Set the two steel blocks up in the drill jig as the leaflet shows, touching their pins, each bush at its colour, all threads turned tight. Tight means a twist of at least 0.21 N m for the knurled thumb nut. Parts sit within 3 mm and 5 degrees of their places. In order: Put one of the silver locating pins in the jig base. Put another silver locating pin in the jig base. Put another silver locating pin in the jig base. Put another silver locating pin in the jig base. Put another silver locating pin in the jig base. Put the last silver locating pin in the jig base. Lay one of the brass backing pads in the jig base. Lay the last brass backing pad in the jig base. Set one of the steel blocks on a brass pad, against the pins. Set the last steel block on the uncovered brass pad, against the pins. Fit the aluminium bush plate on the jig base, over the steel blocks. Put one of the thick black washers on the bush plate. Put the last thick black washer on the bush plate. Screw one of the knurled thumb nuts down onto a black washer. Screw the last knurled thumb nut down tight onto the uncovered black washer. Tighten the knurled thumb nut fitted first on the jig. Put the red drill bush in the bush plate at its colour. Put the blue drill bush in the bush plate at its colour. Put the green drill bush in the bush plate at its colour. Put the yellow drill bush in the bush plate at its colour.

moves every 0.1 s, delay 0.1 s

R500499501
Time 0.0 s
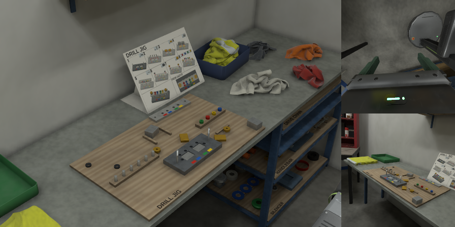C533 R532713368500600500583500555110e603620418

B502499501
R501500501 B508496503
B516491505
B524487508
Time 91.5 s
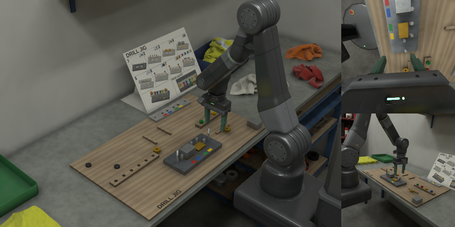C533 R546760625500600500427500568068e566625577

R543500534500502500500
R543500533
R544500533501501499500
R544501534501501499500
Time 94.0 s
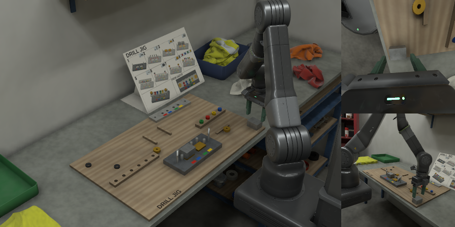C533 R591777661500600500430500571068e583640614

R499513499500499500460
R500507498500499500460
R500502498500500500460
hold
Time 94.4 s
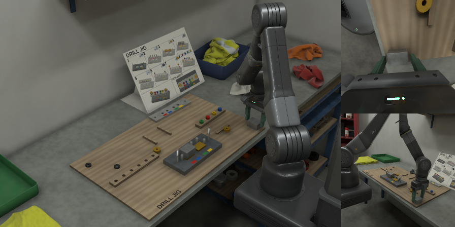C533 R591782661500600500429500571068e583643617

R500499499500500500490
R500499499500500500490
R500499499500500500490
hold
R500498499
R500491499500501500500
R500481499501503500500
R498465498501507500500
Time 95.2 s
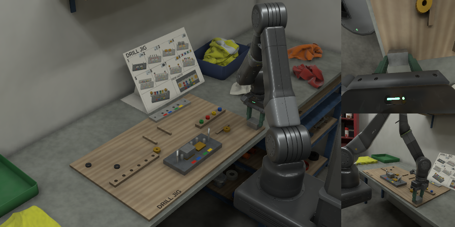C533 R591781661500600499430500571054e583642616

R495452495500512500500
R489449491500517500500
R483454486500521500500
R472470479500524500500
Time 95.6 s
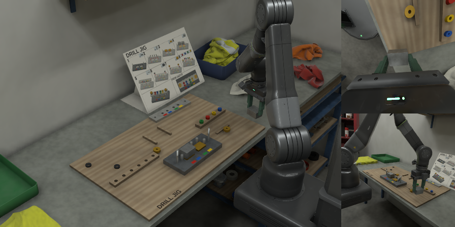C533 R588761658500600500447500585054e584630598

R462486472500524500500
R457495469500524500500
R457497469500524500500
R457498468500524500500
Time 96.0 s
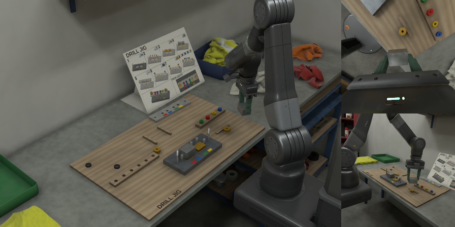C533 R571756647500600500481500598054e577626587

R457498468500525501500
R457498468500525501500
R457499468499524501500
R457499468499524500500
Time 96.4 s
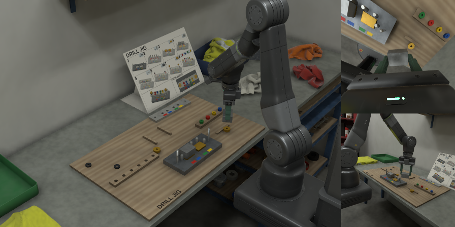C533 R552756633500600500519499598054e571624579

R458499469500524500500
R458503469500524501500
R461509471500522501500
R472520480500518501500
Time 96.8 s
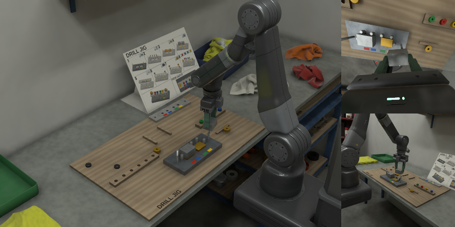C533 R534757620500600500553500585054e563625573

R485529488500513501500
R494525495500507500500
R499516498
R500506499
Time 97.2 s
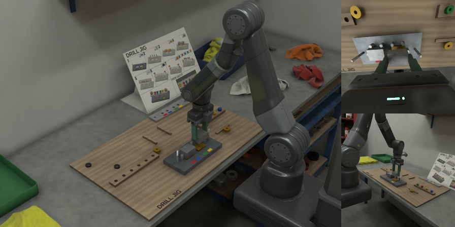C533 R528768615501600500566499575054e553630577

R501501499
R501498500
hold
hold
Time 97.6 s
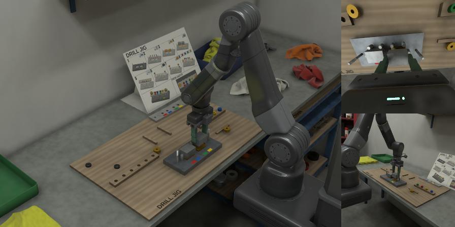C533 R528769616500600500566499575054e553630577

hold
R501498500
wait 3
R501500499500501500500
R501503499
R501507500
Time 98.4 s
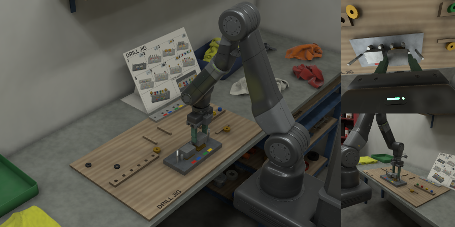C533 R528770616501600500566499575054e552630578

R501509501
R501508501
R501504500
R501501499
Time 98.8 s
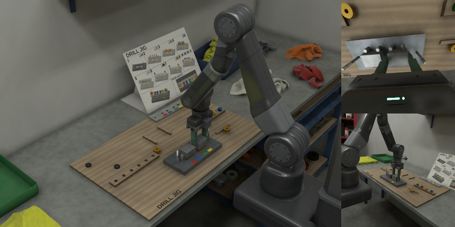C533 R528774616501600500566499575054e549633581

hold
R500499500
hold
hold
